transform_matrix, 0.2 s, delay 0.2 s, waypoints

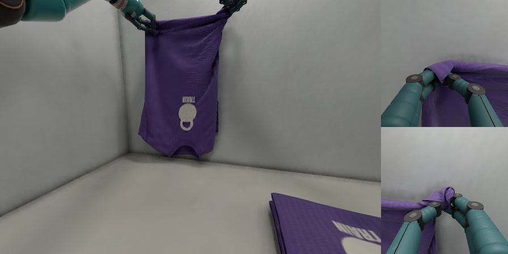R 733 -93 640, 100 -7 -1, -7 -100 0, 0, tips 0 -3 145, 12 4 147, -12 2 147. L 798 226 624, 95 -32 -2, -32 -95 1, 0, tips 0 5 146, 12 -4 148, -12 -6 147. Base. Head 5 10. Camera 201 8 292, 98 9 -17, 9 -100 0
right matrix: 0.006 -0.073 0.997 0.733 -0.003 -0.997 -0.073 -0.093 1.000 -0.003 -0.006 0.640; gripper: 0.000; thumb: 0.000 -0.003 0.145; index: 0.012 0.004 0.147; middle: -0.012 0.002 0.147
left matrix: 0.025 -0.320 0.947 0.798 0.004 -0.947 -0.320 0.226 1.000 0.012 -0.023 0.624; gripper: 0.000; thumb: 0.000 0.005 0.146; index: 0.012 -0.004 0.148; middle: -0.012 -0.006 0.147
base: 0.000 0.000 0.000
head: 0.088 0.175

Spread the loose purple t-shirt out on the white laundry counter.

right matrix: 0.009 -0.061 0.998 0.733 -0.002 -0.998 -0.061 -0.094 1.000 -0.001 -0.009 0.640; thumb: 0.000 0.028 0.123; index: 0.012 -0.022 0.131; middle: -0.012 -0.022 0.131
left matrix: 0.025 -0.319 0.948 0.798 0.004 -0.948 -0.319 0.227 1.000 0.012 -0.022 0.624; thumb: 0.000 -0.029 0.123; index: 0.012 0.023 0.131; middle: -0.012 0.020 0.132
base: -0.001 0.000 0.000
head: 0.088 0.173
